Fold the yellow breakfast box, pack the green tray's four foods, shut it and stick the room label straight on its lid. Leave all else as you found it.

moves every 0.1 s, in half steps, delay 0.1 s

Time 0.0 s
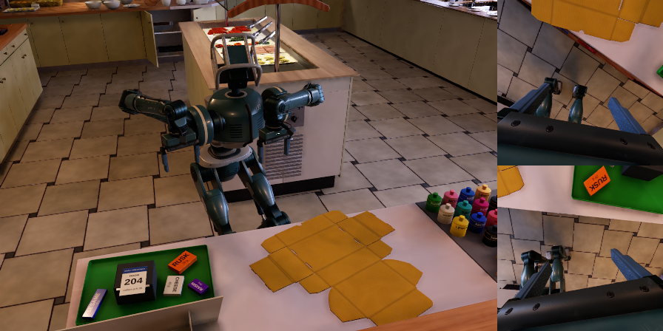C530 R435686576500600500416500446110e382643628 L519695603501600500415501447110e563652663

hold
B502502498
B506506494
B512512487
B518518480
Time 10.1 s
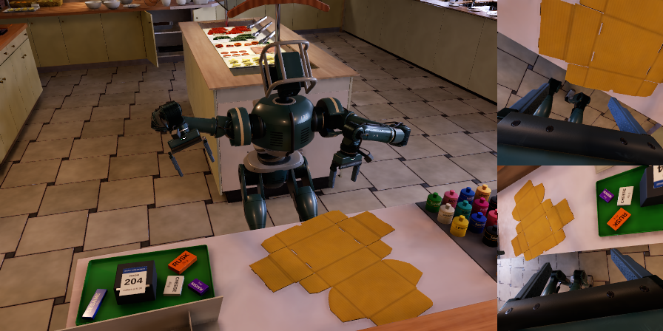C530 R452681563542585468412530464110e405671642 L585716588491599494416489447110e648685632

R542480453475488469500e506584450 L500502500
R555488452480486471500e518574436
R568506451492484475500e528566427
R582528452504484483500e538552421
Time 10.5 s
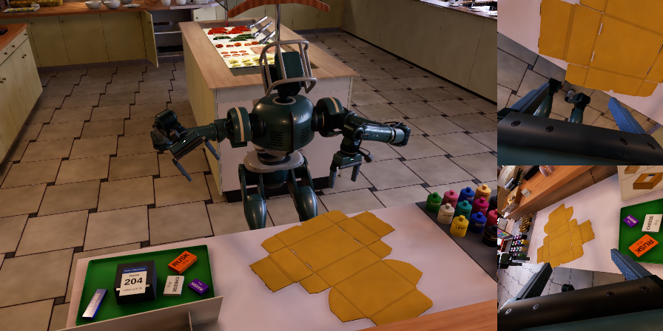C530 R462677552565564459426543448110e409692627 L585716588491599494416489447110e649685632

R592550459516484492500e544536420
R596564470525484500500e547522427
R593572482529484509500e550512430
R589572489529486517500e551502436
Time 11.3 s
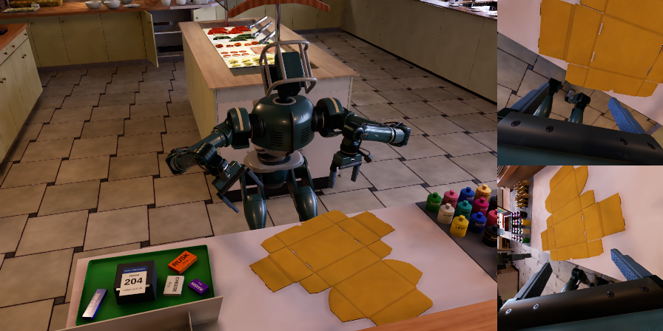C530 R498700543564577495432553449110e428696601 L585716588491599494416490447110e648686632

R558542508510492533500e554472458
R548536508508492533500e550468465
R537530507505494532500e547466468
R528524505503496532500e543466476 Le498500500
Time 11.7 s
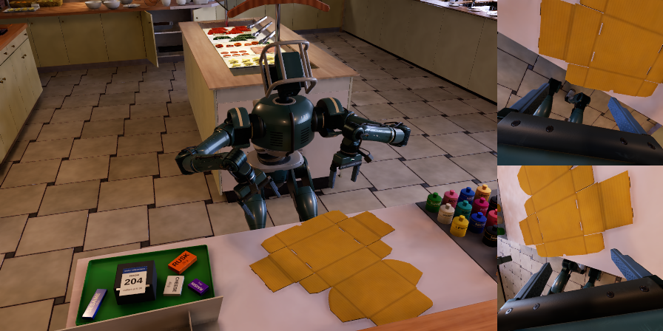C530 R511710545543590506424540448110e439690591 L585716588491599494416490447110e648685632

R522520503501498529500e540470481
R516516500500498527500e534468486
R511512498498500524500e532472487
R504506499497500520500e525476492
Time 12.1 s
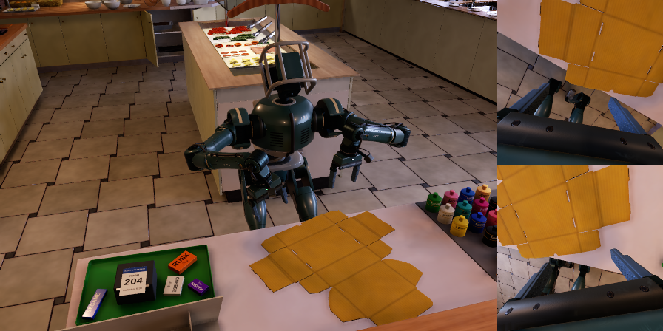C530 R516715546522597508418523447110e448683587 L585716588491599494416490447110e648686632

R502506500498500516500
R502502499497500512500
Re507490498
R500500500500500502500
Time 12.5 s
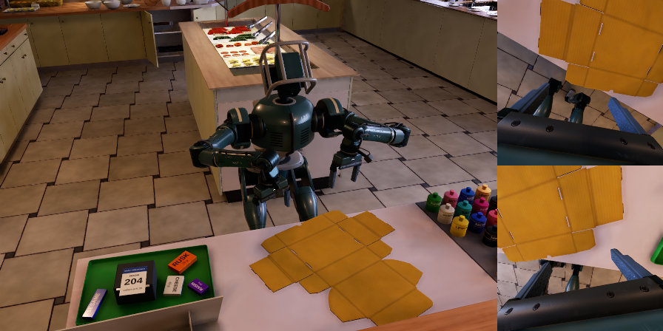C530 R517716545509599506416511447110e453678585 L585716588491599494416489447110e648686632

hold
hold
hold
R500508500 L500506500
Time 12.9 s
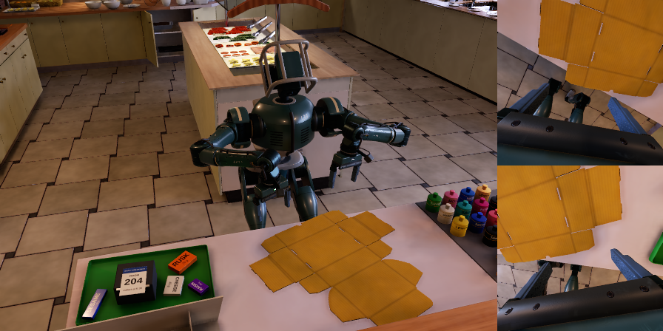C530 R517716545509599506416511447110e453678585 L585716588491599494416489447110e648686632

R500546500 L500546500
R500588500 L500588500
R500606500500500502500e492544500 L500606500
R498602500e491536502 L500602500
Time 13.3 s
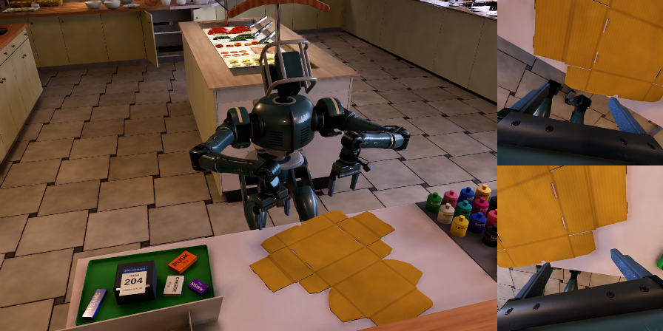C530 R517729545509599506416511447110e452683585 L585729588491599494416489447110e649690634

R498586500 L500588500
R498570500 L500570500
R500538500 L498538500
L500512502500498500500
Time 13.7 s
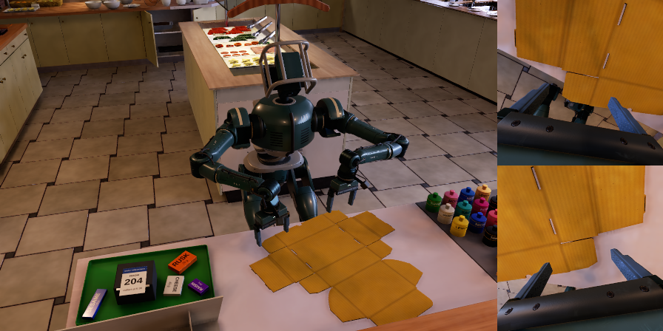C530 R517746545509599506416510447110e451691585 L585746588491599494416489447110e650701636

L500500500
hold
R500504502 L498504501
R497524514 L487524509499502504500e501508504
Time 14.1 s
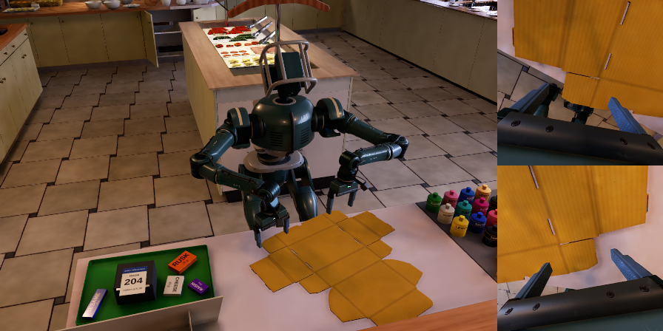C530 R517746545509599506416510447110e451691585 L585746588491599494416489446110e650701636

R494546525500498500500 L479546518497502505500e505518512
R492548525 L479546518497500505500
R493534519 L484534515497500505500
R498516510 L492518508
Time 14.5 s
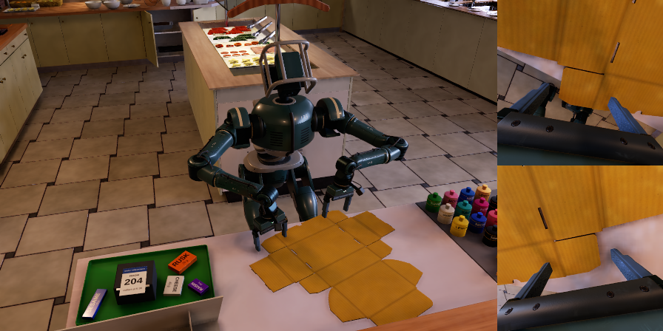C530 R516754549509600505416510446110e449694587 L581754592487599492416485447110e650704637

hold
R498514508
hold
L499500498
R502512511504502499500 L493500496
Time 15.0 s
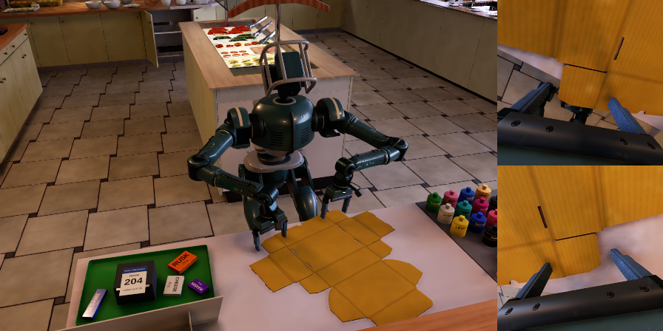C530 R516754549507600503417508445110e448694587 L580756592486599492416484447110e651705638

R507510514503504503500 L487498493
R512506519503504503500 L485498492
R516504518502502500500 L485500492
R519502515 L486500490
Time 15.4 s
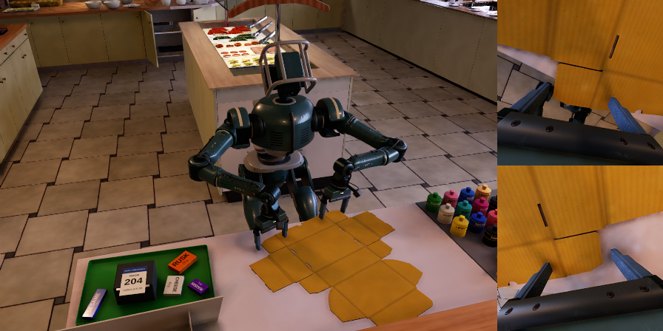C530 R517755552504600502416505446110e449694586 L578756591486599492416484447110e648706636

R519502513 L488500491
R514502510 L493500494
R511502507502500499500
hold
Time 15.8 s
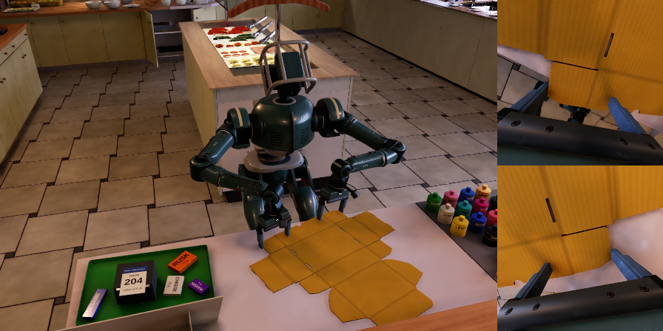C530 R519755553504600502416504446110e450694586 L576756590487599492416485447110e647706634

hold
R509492506503498495500 L493492496
R511482507504498493500 L491484496
R513472507508500485500 L489478495
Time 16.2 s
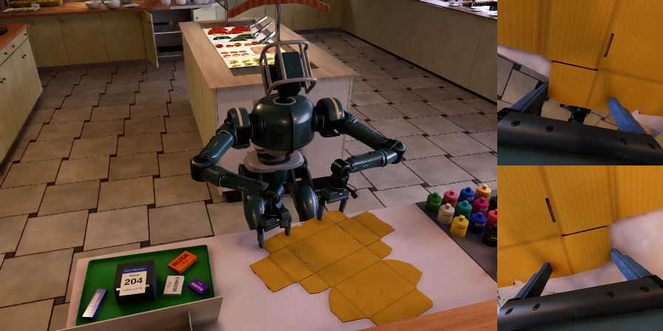C530 R519755553503600502416504446110e451694586 L576756590488599493416486447110e647706634

R515468508513500479500 L487474493497500505500
R516464510517498473500 L485466492490500514500
R520460511520498470500 L482460489484500525500
R523462514520498470500 L479462487480500530500
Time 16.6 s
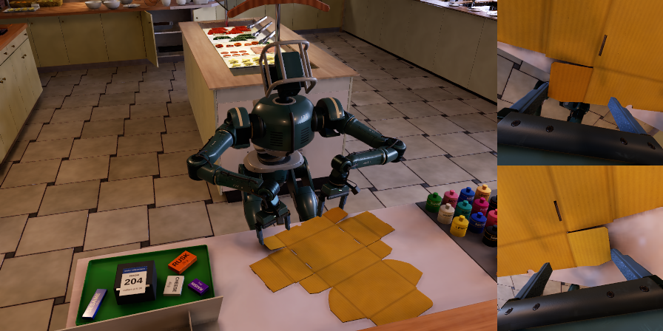C530 R520747553517598510417520448110e446694588 L576749589483598490417481447110e649704636

R527468517517498471486 L477468486481500528486
R517476508511500482500 L486474490490500516500
R511482505 L491476496496500507500
R507492504e500492500 L493486496
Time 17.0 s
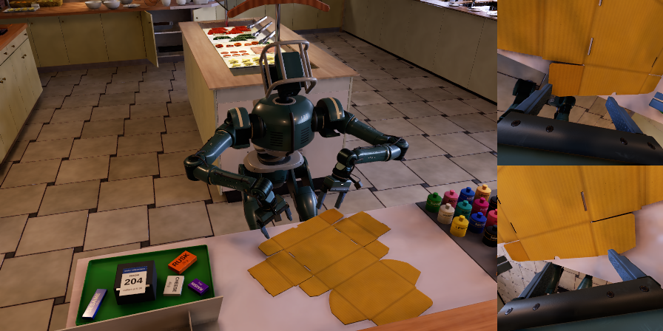C530 R524741556531593520422537450096e445695588 L572743587469593481421464450096e651704639

Re500488498
L500500500e499496498
hold
hold
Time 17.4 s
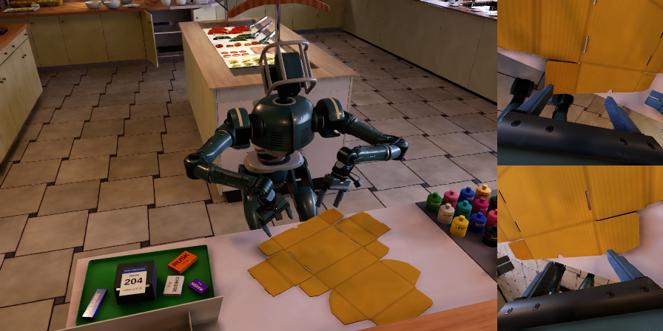C530 R525740557532593520422538450096e445693588 L571741587468593480422463450096e651704638

hold
hold
R481506487494502509514 L525510516507500487514
R463512476489500520500 L546524530514500477500
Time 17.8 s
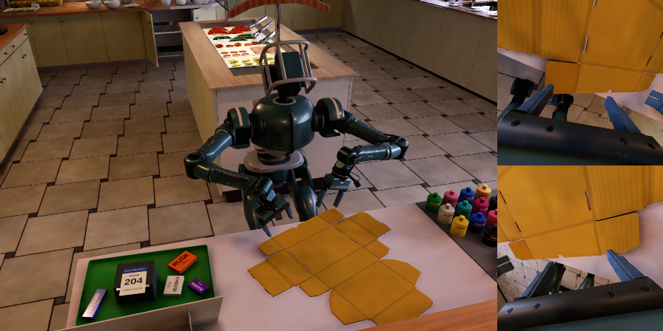C530 R524740556531593520422537450096e445692588 L572741587469593481422463450097e651703638

R463524476486500523500 L545552527517500473500
R471536483486500523500 L529576517516500477500
R480550489486500523500 L509562506510500486500
R487554493487500521500 L496532499
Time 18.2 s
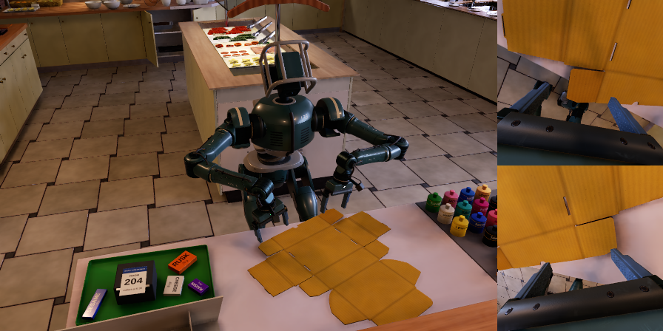C530 R517745552517598511417520447110e446692588 L580751592485598491417482447110e651704638

R498542500490500514500 L487512493
R507526504494500507500 L484506490
R513514507497498503500 L482502487
R518512511500498502500 L484502490
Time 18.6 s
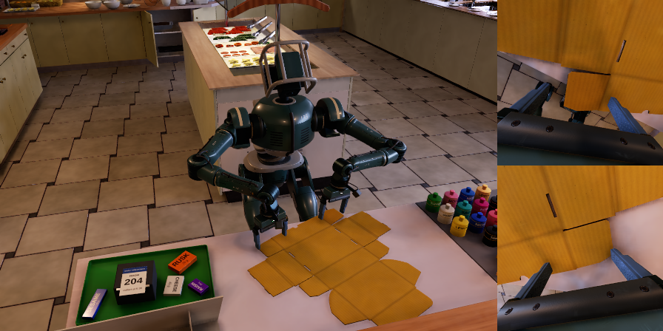C530 R517754551506600503416506447110e449693587 L577756591487599492417485447110e647706635

R521510513500500500500 L489500493
R521510515
R516508512
hold
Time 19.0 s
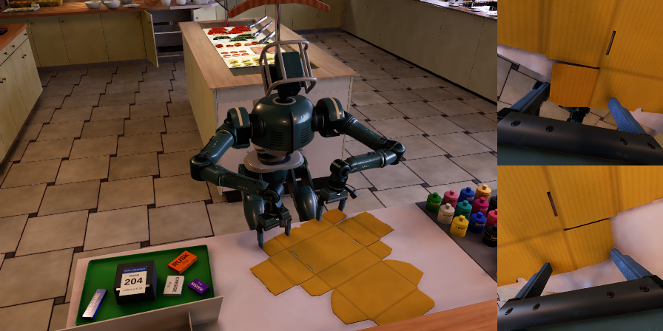C530 R520754553503600501415503447110e451694586 L575756590487599492417485447110e646707634

hold
hold
R505498505505498495500 L499492498
R506488508506498493500 L497484497
R507478506510500486500 L495480497
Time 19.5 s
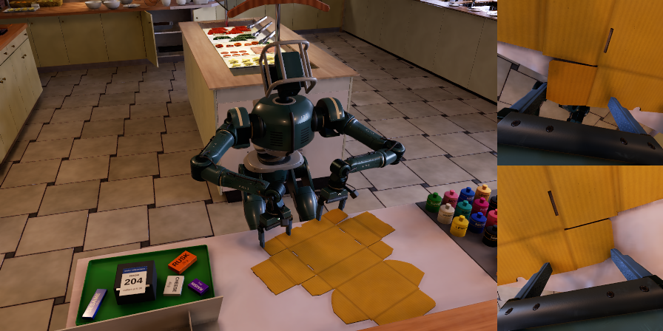C530 R520754554504600502416504446110e451694586 L575755589487599492417484447110e646706634

R505470503513500481500 L495478497500502502500
R506464501516500475500 L495472495493500511500e516488512
R507462504517500473500 L493464494487500521500
R511464507516500475500 L489462493484500525500
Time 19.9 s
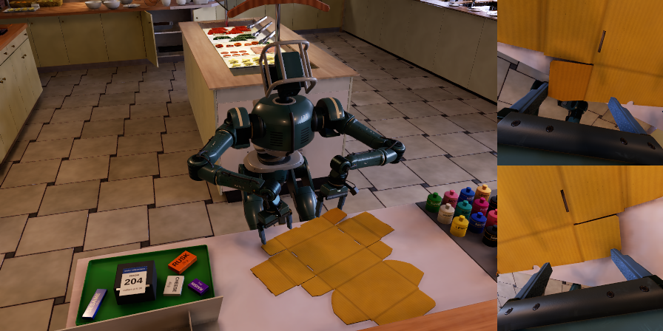C530 R522747555519597512418522447110e447694588 L574749588481598488418478448110e649704635

R512468509514500477486 L487468493484500523486
R513476507510500486500 L489474493490500514500
R509486506 L491478496
R505494503 L495488497
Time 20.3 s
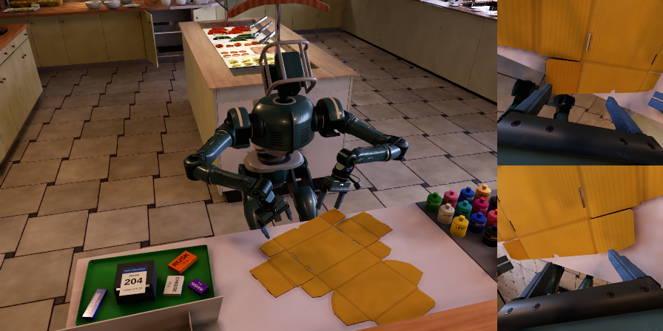C530 R524741556531593520422537450096e445694588 L572743587469593480421463450096e651704639

hold
L500500500
hold
R502500500500500500486 L498498500500500500486
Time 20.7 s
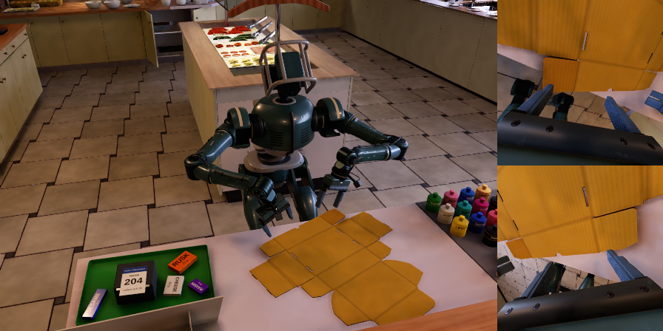C530 R525740557531593520422537450096e446694588 L571742587469593480421463450096e651704638

R507492504 L495490497
R513484507500500500477 L488484491500500502478
R521484513 L479486487
R529492517500500500481 L472492481500500500481
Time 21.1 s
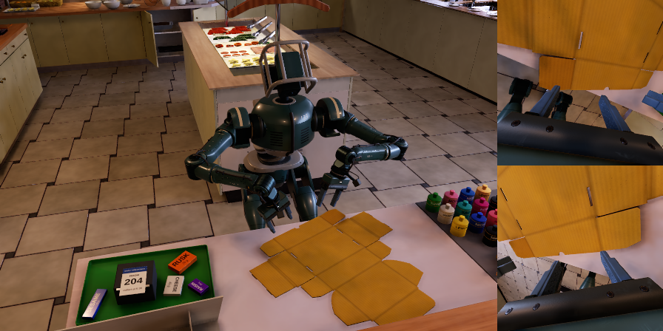C530 R526738558531593520422537450069e446693588 L569739585468593480422462451069e650703637

R532502520 L468502480
R532512520500500500491 L468512480500500500491
R534522521 L468522480500500500500
R534530521e514506495 L468530480
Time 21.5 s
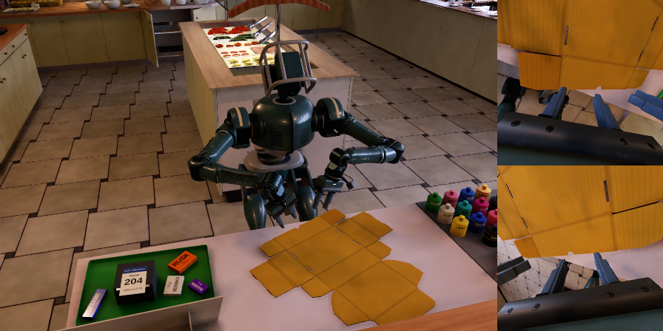C530 R534740563531593520422537450050e451695586 L562741581468593480422462450050e643704629

R528536519 L471542483
R521538513 L477546486e480516489
R514538510 L486538488
R509532506 L491526494
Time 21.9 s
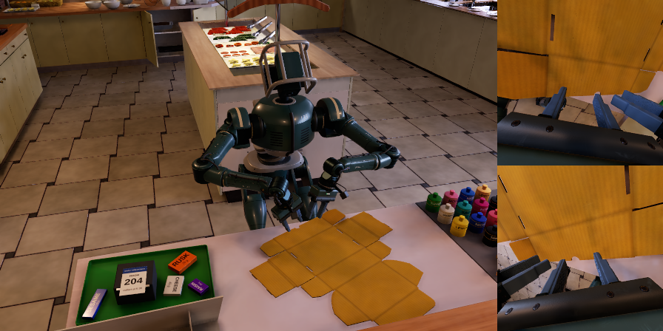C530 R539747566531593520422537450050e453696585 L557749578468593480422463451050e639707627

R503518503 L496514499
R499500498 L500498500
R484468490498500501500 L514466510503500497500
R472436479495500505540 L531434516504500493540
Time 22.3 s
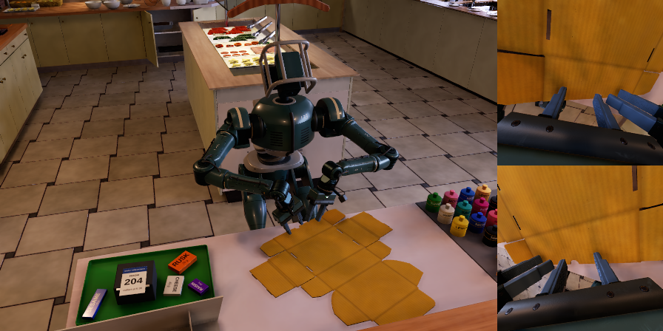C530 R539749566531593520422537450050e454698585 L556751577468593481421463450050e638709627

R475418459494500507540 L548418506504500493540
R486420439492500506540 L563420489504500493540
R495442420484502500540 L579442470500500490540
R498468407473502493540 L591466458497500487538
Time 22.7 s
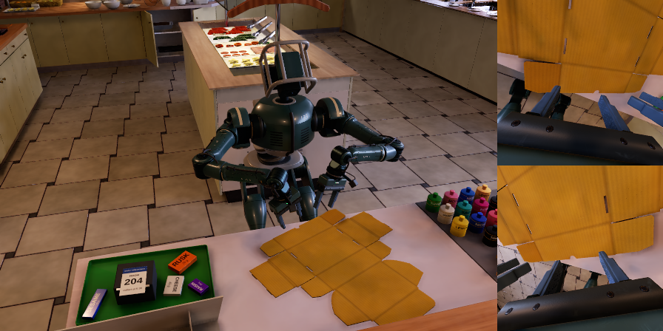C530 R535733556528595515421531448073e454691584 L568734577474595483420469450076e642700628

R500490399467500490532e507492498 L595486449496500484500
R506500399464500489500e509494496 L596502445496498484500
R516518399464502489500 L587520439495498486500e507492506
R526534401466504488500 L578536433495500488500e500498500
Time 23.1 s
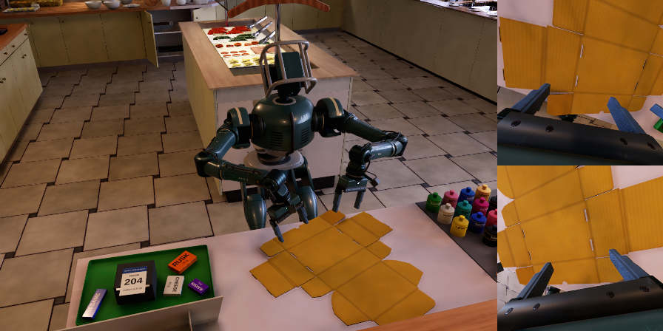C530 R536731534535593492422524442109e456688584 L588732566484597480417476450109e646696631

R532546403468502488500 L573546427493500488500
R534550403468502488500 L571550429495498488500
R535548406468502488500 L569550428494498490500
R532546413472502489500 L564546433494498490500
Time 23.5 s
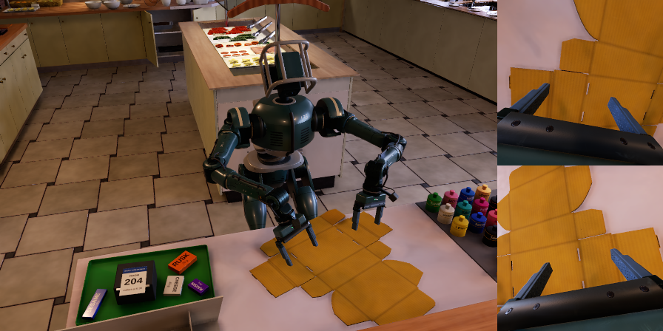C530 R544741511543584468423516439110e466696582 L606743549493597476415481450109e644697629

R522530446482502491500 L539530458496500493500
hold
L498500500
hold
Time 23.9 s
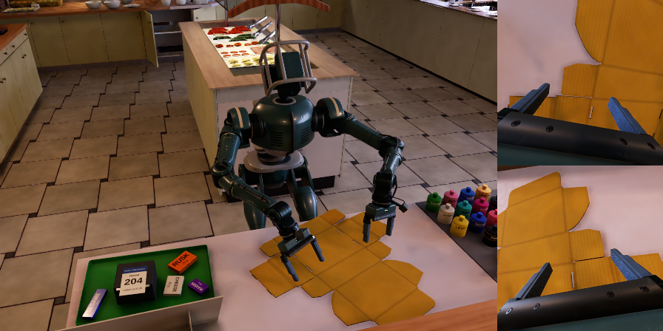C530 R546745504546580461423514438110e471699581 L611747543496597474415483451109e642698627

hold
hold
hold
L498500500
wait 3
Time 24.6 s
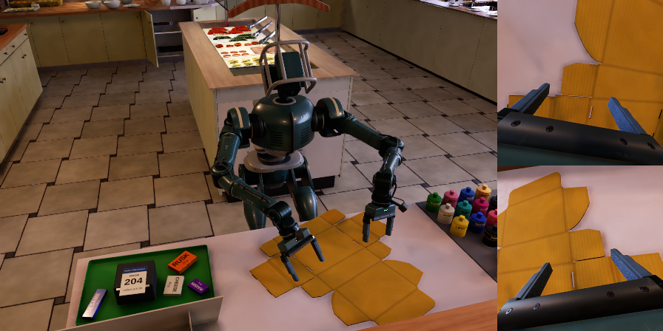C530 R546745504546580461423514438110e471699581 L610747543496596474415483451109e642699627

R472494530512500511500 L473492535504496501500
R446488561524498520500 L446486569510494502500e520490517
R435482573527498523500 L436482583512494503500e519494517
R437490573529498524500 L438484584514494503500e512498511
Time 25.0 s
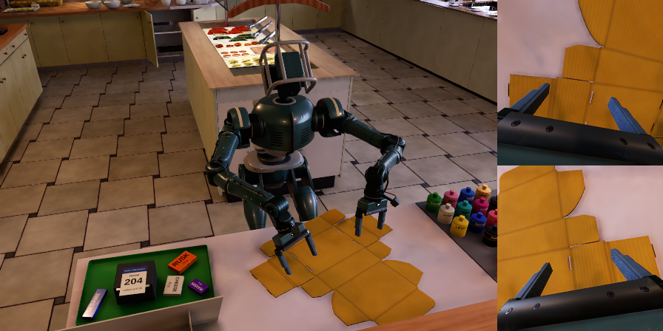C530 R537743514537589472422513439110e464695582 L601744555496598478417484447109e645698630

R443498573531498524500 L438494584515496506500e508502508
R447506572531500524500e481480503 L436504585515498506500e505506505
R452512569529500524500e487482503 L438516584516498504500e503512505
R457518568529500524500 L444526579514498503500
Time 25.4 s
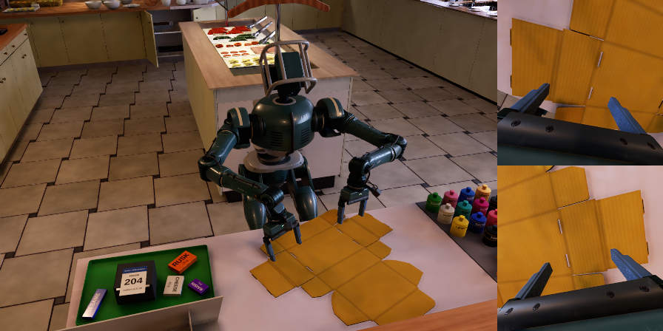C530 R527744527522597490420512441110e459692583 L590744571493599487418487444109e646698631

R463532557526502521500 L455538559510500502500
R473544543519500517500 L470548538508500502500
R486546523510500509500 L486546517
R496538509 L495538505
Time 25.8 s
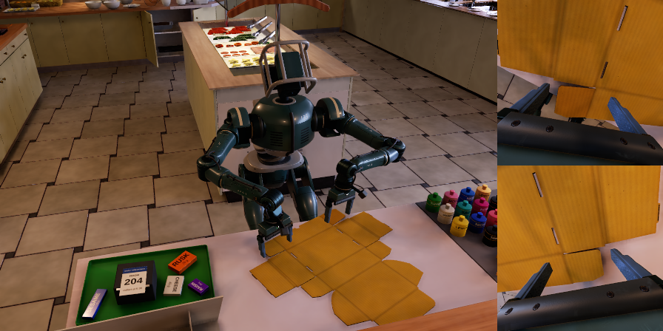C530 R520751538509599505419510443110e458693583 L581753582492599494419489443109e646703632

R500522502 L498520500
L500514500
hold
hold
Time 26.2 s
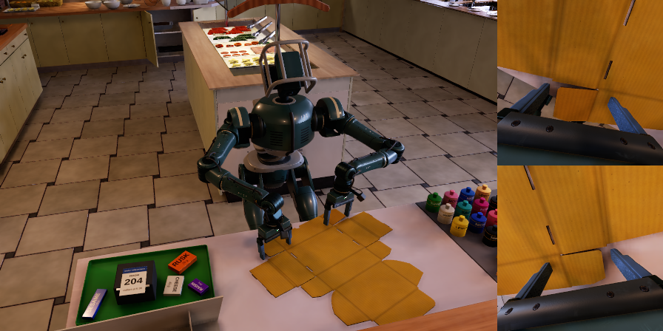C530 R520754539508600505418509443109e458694583 L581755582493600494419491443109e645704631

R505506503500500502500 L493510496502500500500
R511506507499500504500 L488506491502500499500
R518502513500498502500 L481504487500500500500
R521498513 L477500484
